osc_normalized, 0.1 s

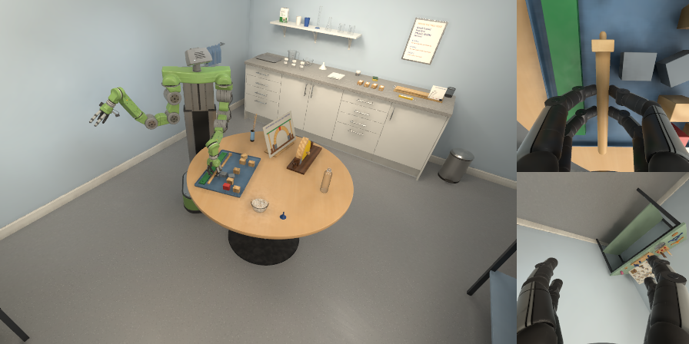R 267 -712 342, 24 -66 -71, 94 -3 34, 126, tips 18 -74 147, 18 74 147, -18 74 147, -18 -74 147. L 577 72 44, -2 1 -100, 48 88 0, 11, tips 18 13 145, 18 -14 146, -18 -13 146, -18 13 145. Base. Camera 2223 16 1332, -77 18 -61, 19 98 6

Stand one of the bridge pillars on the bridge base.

[0.000, 0.000, 0.000, 0.000, 0.000, 0.000, -1.00, 0.000, 0.000, 0.000, 0.000, 0.000, 0.000, 0.000, 0.000, 0.000, 0.000, 0.000, 0.000, 0.010, 0.070, 0.079, 0.040, 0.009, -0.021, 1.00, 0.000, 0.000, 0.000, 0.000, 0.000, 0.000, 0.000, 0.000, 0.000, 0.000, 0.000, 0.000, 0.000, 0.000, 0.000]
